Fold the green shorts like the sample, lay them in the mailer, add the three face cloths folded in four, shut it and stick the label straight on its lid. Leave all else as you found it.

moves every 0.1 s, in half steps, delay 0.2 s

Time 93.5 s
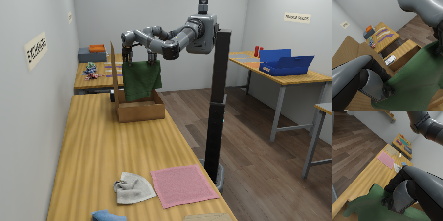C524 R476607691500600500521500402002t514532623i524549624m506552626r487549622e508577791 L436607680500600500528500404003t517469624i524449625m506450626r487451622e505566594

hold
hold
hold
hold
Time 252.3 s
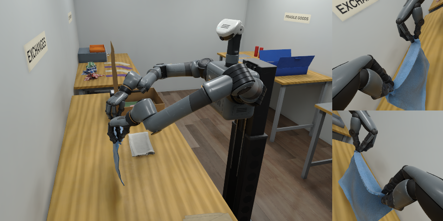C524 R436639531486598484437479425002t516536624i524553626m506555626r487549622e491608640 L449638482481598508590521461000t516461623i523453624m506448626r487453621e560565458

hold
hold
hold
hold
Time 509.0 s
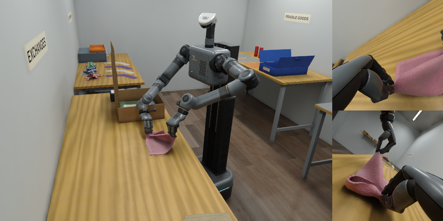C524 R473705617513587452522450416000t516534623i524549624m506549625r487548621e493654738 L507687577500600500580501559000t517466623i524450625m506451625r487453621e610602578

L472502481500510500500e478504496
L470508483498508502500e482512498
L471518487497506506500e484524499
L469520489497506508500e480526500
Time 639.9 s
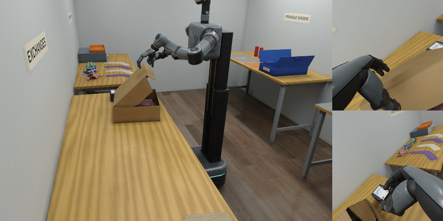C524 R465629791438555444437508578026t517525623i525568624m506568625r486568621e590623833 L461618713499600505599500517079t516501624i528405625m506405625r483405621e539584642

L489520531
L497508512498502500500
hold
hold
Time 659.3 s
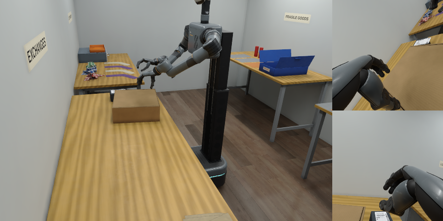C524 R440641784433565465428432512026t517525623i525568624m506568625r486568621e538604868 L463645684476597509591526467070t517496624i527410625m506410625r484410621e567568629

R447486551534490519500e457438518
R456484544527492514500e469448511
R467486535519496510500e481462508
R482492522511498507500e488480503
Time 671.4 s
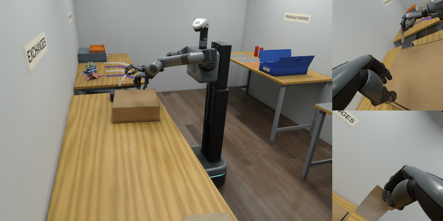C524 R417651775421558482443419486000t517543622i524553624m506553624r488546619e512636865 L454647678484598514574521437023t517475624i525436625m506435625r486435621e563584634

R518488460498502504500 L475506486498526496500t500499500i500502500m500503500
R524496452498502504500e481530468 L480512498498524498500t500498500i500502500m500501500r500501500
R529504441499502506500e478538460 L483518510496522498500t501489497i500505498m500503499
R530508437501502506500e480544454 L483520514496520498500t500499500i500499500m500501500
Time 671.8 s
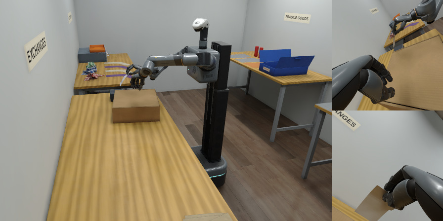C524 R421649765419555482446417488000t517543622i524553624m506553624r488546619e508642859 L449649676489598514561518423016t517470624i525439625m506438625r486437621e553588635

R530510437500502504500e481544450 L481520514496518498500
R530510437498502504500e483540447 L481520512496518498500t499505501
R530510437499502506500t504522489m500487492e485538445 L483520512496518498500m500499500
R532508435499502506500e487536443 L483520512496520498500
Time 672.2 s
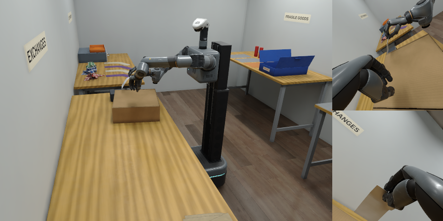C524 R427651751416552484449415489000t517543622i524553624m506553624r488546619e504652848 L445654679492599513548515414013t517468623i525438625m506439625r486437621e544592638

R532508437498502504500e488532441 L481520514496520498500
R530508437498502504500e488530441 L481520514496518498500
R530510437501502506500e490528439 L483520514496518498500
R530510437501502506500e494524438 L483520514496520498500
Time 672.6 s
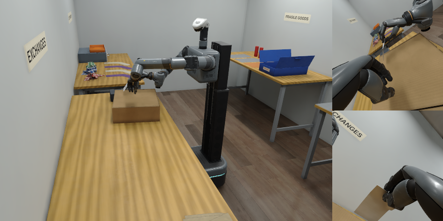C524 R434653737414549485452413491000t517542622i524553624m506553624r488546619e501659835 L441658682495599511535512407014t517469623i525438625m506438624r486437621e535596642

R532508437498500504500e496520438 L481520514494520499500
R532508437498500504500e498518438 L481520514494518499500
R529508441498502504500e500516440 L485518511496518498500
R517504464 L491512507
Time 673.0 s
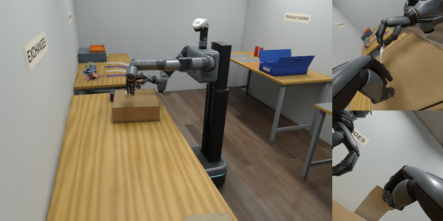C524 R441655723412545486456411492000t517542622i524553624m506553624r488546619e500664821 L437663685498600507521508403014t517469623i525438625m506438624r486437621e526600649

R507502489
R502500500
hold
Rt504521490
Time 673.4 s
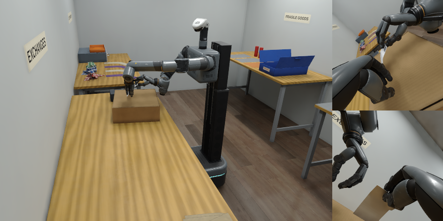C524 R443656718411544486456410493000t517542622i524553624m506553624r488546619e500665816 L436665686499600507517507402014t517469623i525438625m506438624r486437621e524601651

hold
R498500500
R498500500 L500498498
R498500502
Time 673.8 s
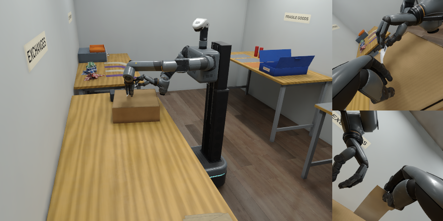C524 R443656718411544486456410493000t517542622i524553624m506553624r488546619e500665816 L436664686499600507517507402014t517469623i525438625m506438624r486437621e524601651

hold
R500500500
hold
R500506500
R500514500
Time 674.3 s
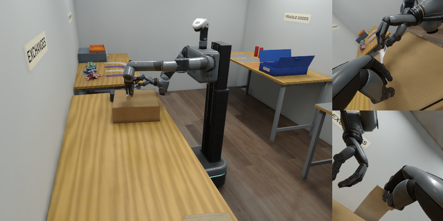C524 R442656718411544486456410493000t517542622i524553624m506553624r488546619e500665816 L436664686499600507517507402014t517469623i525438625m506438624r486437621e524601651

R498520500
R498522500i499482491m500486491
R498520500
R500514500
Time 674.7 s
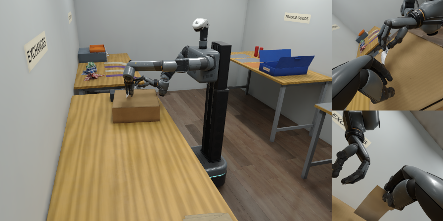C524 R442660718411544486456410493000t517542622i524553624m506553624r488546619e501666816 L436664686499600507517507402014t517469623i525438625m506438624r486437621e524601651

R502510500 L500500500
R502508500
R502508500
R506508501502500496500
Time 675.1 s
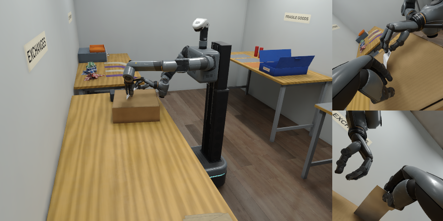C524 R442662718411544486456410493000t517542622i524553624m506553624r488546619e502667816 L436664686499600507517507402014t517469623i525438625m506438624r486437621e524601652

R510510503501500494500
R510510503501500492500
R508512501501500492500
R508510501501500492500
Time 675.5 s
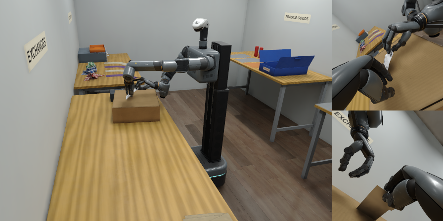C524 R444665719413548487453412492000t517542622i524553624m506553624r488546619e503668816 L436664686499600507517507402014t517469623i525438625m506438624r486437621e524601652

R508512501501500492500
R508512501501500492500
R508512501501500492500e500500500
R508512501501500492500
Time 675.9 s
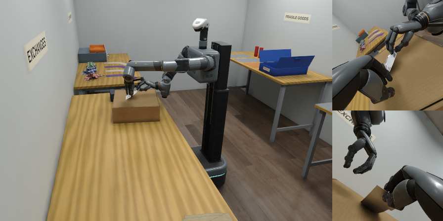C524 R446668719416553487447415491000t517542622i524553624m506553624r488546619e505669816 L436664686499600507517507402014t517469623i525438625m506438624r486437621e524601652

R506512501501500492500t505520491
R506512501501500490500
R506508499501500492500
hold
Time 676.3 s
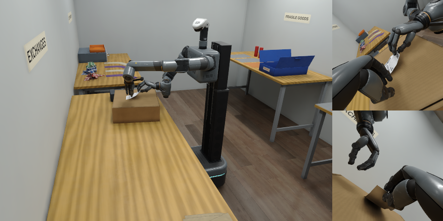C524 R447671719420559487442419491000t517542622i524553623m506553623r488546619e505669817 L436664686499600507517507402014t517469623i525438625m506438624r486437621e524601652

R500500500
hold
hold
R502502502502500498500 L496506522498502498500
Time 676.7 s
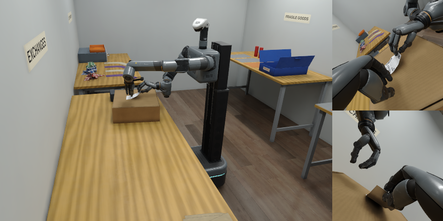C524 R448671719421560488440420490000t517542622i524553623m506553623r488546619e506670817 L436664686499600507517507402014t517469623i525438625m506438624r486437621e524601651

R502506502502500496500 L494510545496502498500
R502508502499500494500 L493512555494502501500e482494518
R502506500499500494500 L491514553494502501500e482494522
R504506500502500496500 L493514551496502498500e480500524
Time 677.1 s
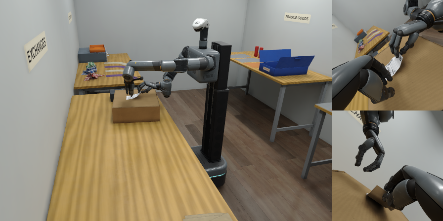C524 R448673719423563488438422490000t517542622i524553623m506553623r488546619e506670817 L435666693499600504515504401015t517469623i525438625m506438624r486437621e521601654

R504506500502500496500 L493512551496502498500e482502524
R502508500501500494500 L493512551496502500500e482498524
R502508502501500494500 L493514551496502500500
R502506502501500494500 L494516539498502500500
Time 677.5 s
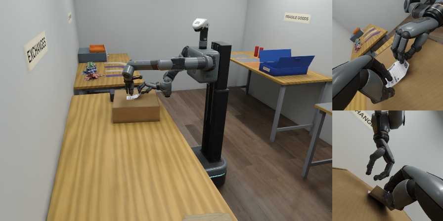C524 R449674719426566489435425489000t517542622i524553623m506553623r488546619e507670816 L433669704500600501514501401015t517469623i525438625m506438624r486437621e517601660

R502506500 L496520526
R502506500500500496500 L498522522
R502506500500500496500 L498522522
R502506500501500494500 L496522522
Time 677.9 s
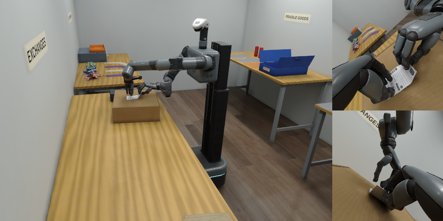C524 R449676719428568489432427489000t517542622i524553624m506553623r488546619e507671816 L433673712500600500513500401015t517469623i525438625m506438624r486437621e515603664

R502508500 L498522520
L499514512
Rt503520491m500486491r500499499
hold
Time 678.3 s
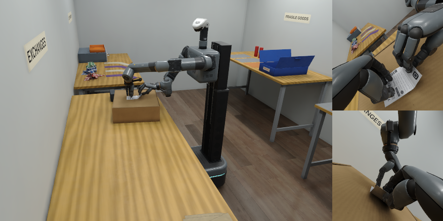C524 R449677719430570489431429489000t517542622i524553623m506553623r487547620e508671816 L432678716500600500513500401015t517469623i525438625m506438624r486437621e513605666

hold
hold
L500506500
L500514500
Rr500498499 L500512500
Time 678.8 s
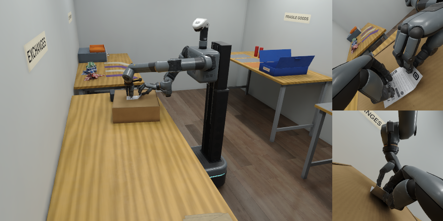C524 R449677719430570489431429489000t517542622i524553623m506553623r487547619e508671816 L432678716500600500513500401015t517469623i525438625m506438624r486437621e513606666

L500506500
L500504500
L500506500
hold
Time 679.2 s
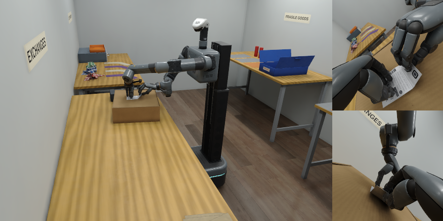C524 R449677719430570489431429489000t517542622i524553623m506552623r487546619e508671816 L432680716500600500513500401014t517469623i525438625m506438624r486437621e513607666

hold
hold
L500504500
L500506500
L500506500
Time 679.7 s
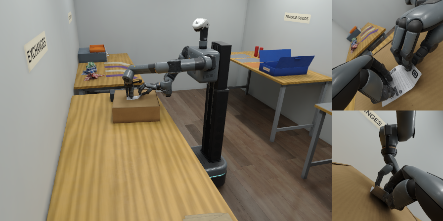C524 R449677719430570489431429489000t517542622i524553623m506552623r487546619e508671816 L432680716500600500513500401014t517469623i525438624m506438624r486437621e513607666

hold
hold
R500500500t502511496i499491496m500493496
Rt500499500i500499500m500499500r500499500
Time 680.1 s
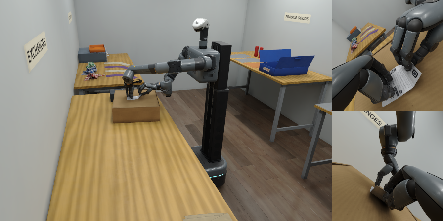C524 R449677719430570489431429489000t517542622i524553623m506552623r488546619e508671816 L432681716500600500513500401014t517469623i525438624m506438624r486437621e513608666

Ri500501500m500501500r500501500 Li500499501
Rt500499500i500502500m500502500r500502500
Rt500498500i500502500m500502500r500503500
Rt500498500i500503500m500503500r500504500
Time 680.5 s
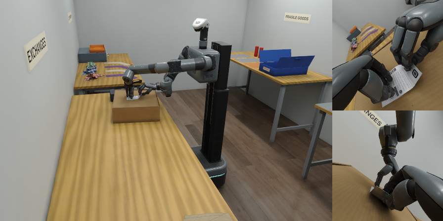C524 R450677719430570489431429489000t517540622i524554624m506553623r487546619e508671816 L432681716500600500513500401014t517469623i525439625m506438624r486437621e513608666

Rt500493500i501506500m500507500r499508500 Li500498500
Rt500492501i501506501m500507501r499513502
Rt500491501i500505501
Rt500493501m500503501r499508502
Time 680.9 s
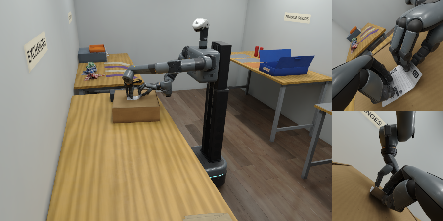C524 R449677719430570489431429489008t517535623i525559624m506559623r487553619e508671816 L432681716500600500513500401014t517469623i525438625m506438624r486437621e513608666

Li500498501
Ri500501500
R500498500t499500500
R502496502t499501500
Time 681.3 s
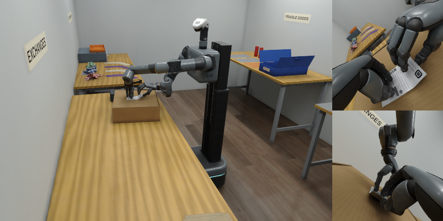C524 R449677719430570489431429489019t517527624i525562625m506563624r486563621e508671816 L432681716500600500513500401014t517469623i525438625m506438624r486437621e513608666

R504496502t499502500
R506496501t499502500
Rt499503500
Li500498500
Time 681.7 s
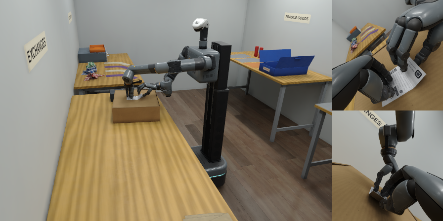C524 R450677719430570489431429489019t517527624i525563625m506563624r486563621e508671816 L432681716500600500513500401014t517469623i525438625m506438624r486437621e513608666

R504496500500500498500t499503499
hold
L502504500t500498500i500501500
Lt501494499i500504499m500501500
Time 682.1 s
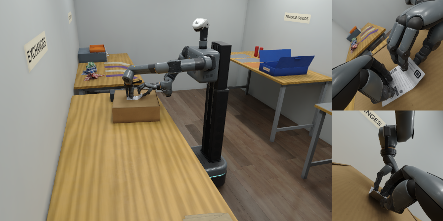C524 R450676719430571489430429489017t516529624i525563625m506563624r486563621e508671816 L432681716500600500513500401014t517469623i525438624m506438624r486437621e513608666

R502498502 Lt501492498i500506498m500502499
R506498501 Li500504499
R510498501t500501499 Lt500498500i500501500
R514498501t501500500 Lt500501501i500499501m500500501
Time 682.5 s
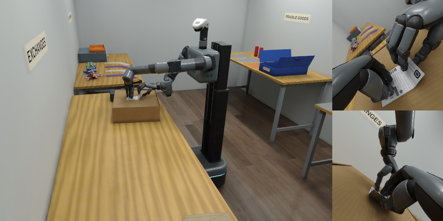C524 R450676720430571489430429489016t517530624i525563625m506563624r486563621e508671816 L432681716500600500513500401006t518463622i525442623m506439623r486437621e513608666

R512498501 Lt499507502i500495501m500498501
R512498503 Lt499508502i501494502m500497502
R512500503 Lt499509502
R516498503 Lt499508502i500496501
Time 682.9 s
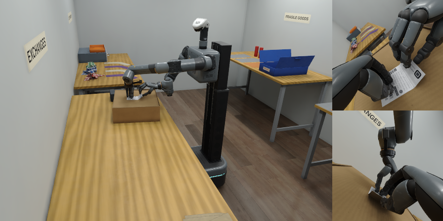C524 R453676720430571489430429489016t517531623i525563625m506563624r486563621e509672817 L432681716500600500513500401007t517464622i525440624m506439624r486437621e513607666

R522494502 Lm500498501
R524490504e502502502
R526490504e502502502 Li500500499
R520492502 Li500502500
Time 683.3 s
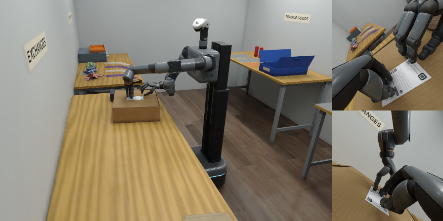C524 R457675720430571489430430489016t517531623i525563625m506563624r486563621e510673817 L432681716500600500513500401016t517469624i525436625m506438625r486437621e513607666

Li500502500
Lt500503500
hold
hold
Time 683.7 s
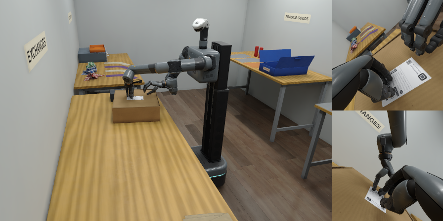C524 R461673721430571489430429489016t517531623i525563625m506563624r486563621e511673817 L432681716500600500513500401015t517470624i525438625m506438625r486437621e513607666

R502496526501502494500 Lt500502500
R503494554501502490500
R504492564501502488500 Lt500501501
R502492564503502486500e511490553
R502492562503502486500e511488551 Lt500499500
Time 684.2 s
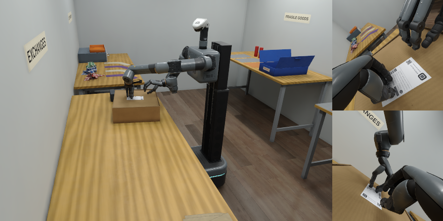C524 R462673728434574490426433489016t517531623i525563625m506563624r486563621e514673825 L432681716500600500513500401017t517471624i525438625m506437625r486437621e513607666

R502494562503502488500e515488551
R502508560503502486500e521488554 Lt500499500
R499520558503502486500e523484556
R499526558503502488500 Lt500498500m500501500
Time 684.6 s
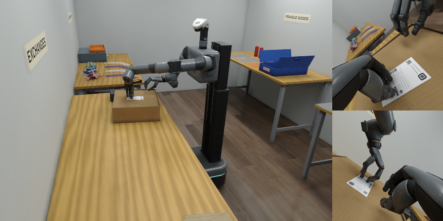C524 R463671742442581492420441489016t517531623i525563625m506563624r486563621e517670837 L432681716500600500513500401016t517470624i525438625m506437625r486437621e513607666

R499528554503500488500
R497522534501500492500 Lt500498499
R499518510 Lt500498499
R498516498 Lt500497499
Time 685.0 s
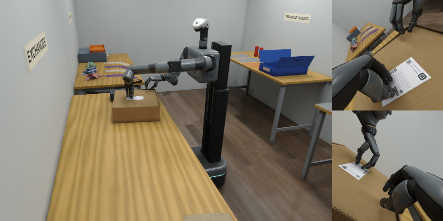C524 R463677754450586494414450488016t517531623i525563625m506563624r486563621e523666848 L432681716500600500513500401016t517470624i525438625m506438625r486437621e513607666

R498514498
R500508500
hold
Lm500499500
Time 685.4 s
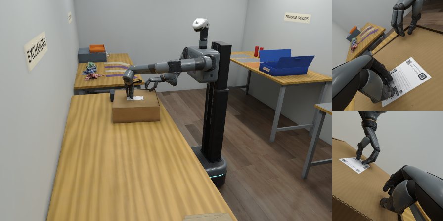C524 R463680755450587494414450488016t517531623i525563625m506563624r486563621e523666848 L432681716500600500513500401013t517468623i525438625m506438625r486437621e513607666

hold
Rt499499500 Lt500500501
R498504500 Lt500501500
R498506500 Lt500501500
hold
Rt500499501
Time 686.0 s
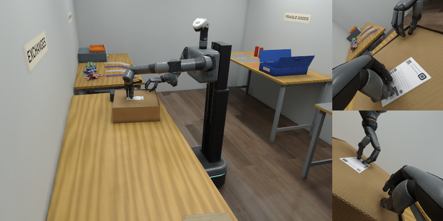C524 R463680755450587494414450488015t517531623i525563625m506563624r486563621e524666848 L432681716500600500513500401013t517467623i525438625m506438624r486437621e513607666

Rt499498501 Lt500502500
Lt500502501
hold
L498504504500500496500
Rt500497501 L497504508501500492500
L495504513501500492500
Rt500496501 L495504514501500492500
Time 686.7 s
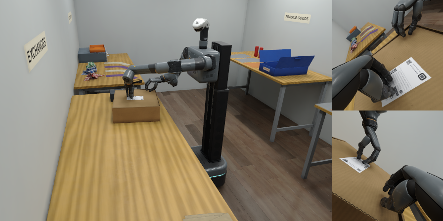C524 R463680755450587494414450488015t517532623i525563625m506563624r486563621e524666848 L432681716502600500513500401015t516469624i525438625m506438624r486437621e512608668

R498506500 L494504517501500492500
L493504513501500494500t501498499
L497504508502500496500m500499501
Rt500495501 Lt501498499
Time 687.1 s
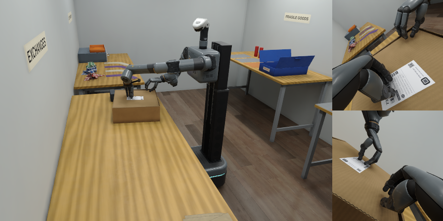C524 R463680755450587494414450488015t517532624i525563625m506563624r486563621e524667848 L431681719507600500513499401016t517471624i525438625m506439624r486437621e510610673

Lt500498500m500497502
Lt500499500
Rt500494501 Lt499500500m500496502
L498506500m500495503
L498506498
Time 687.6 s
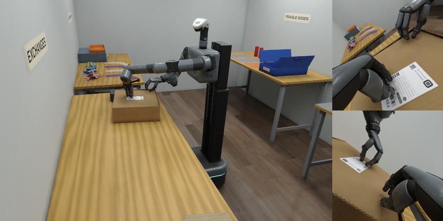C524 R463680755450587494414450488015t517532624i525563625m506563624r486563621e524667848 L431681720508600501513500401012t517468623i525438625m506440623r486437621e509610674

L499506488m500494503e498498502
L502508476m500494503
Rt499493501 L503508468m500495502
L503510464
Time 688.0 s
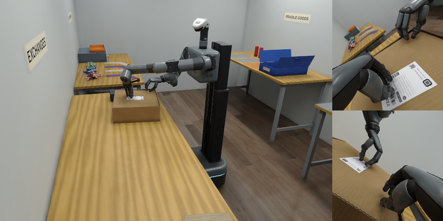C524 R463680755450586493414450489015t518532624i525563625m506563624r486563621e524666848 L431680718508600501513500401015t517468623i525438625m506435625r486437621e510609673

L503512464m500501501
Rt498493501 L503512464m500503500
L505512465m500504500
Rt498492501 L505512465m500505500
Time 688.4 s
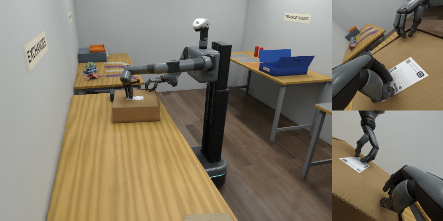C524 R463680755450586493414450489015t517532623i525563625m506563624r486563621e524666848 L432680712508600502513501401016t517468623i525438625m506433626r486437621e511610670

L505510463m500505500
L507510467m500504500
Rt498492501e498500500 L516510480e510490481
L528510493
